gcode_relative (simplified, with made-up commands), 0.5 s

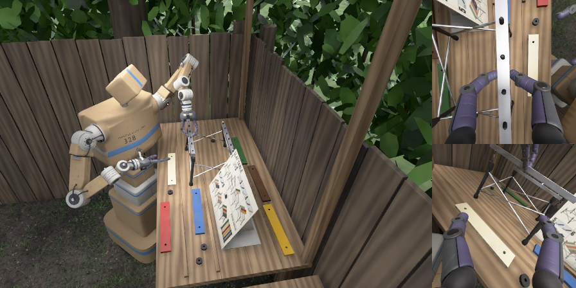R 274 2 156, 23 95 -22, 91 -13 39, 126, tips 0 -74 146, 0 74 147. L 345 189 243, 31 -27 -91, -71 -71 -3, 16, tips 0 16 146, 0 -17 146. Base. Camera 1219 -796 1151, -46 66 -60, 82 58 1

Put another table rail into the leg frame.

T2 G91 G1 X-0.1 Y-0.4 Z-11.9 A0.0 B0.0 C0.0 S1.9
